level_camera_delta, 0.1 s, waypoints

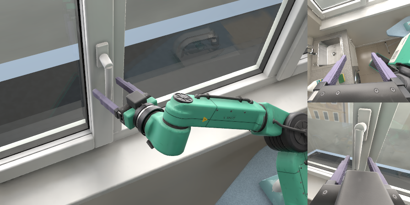R -48 724 604, -61 26 74, 77 1 64, 56. L 108 727 -22, -28 80 52, 93 11 34, 80. Camera 2154, 7 79 62, 100 -8 0

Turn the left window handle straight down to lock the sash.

R503503496501500498524 L500500499500500500500
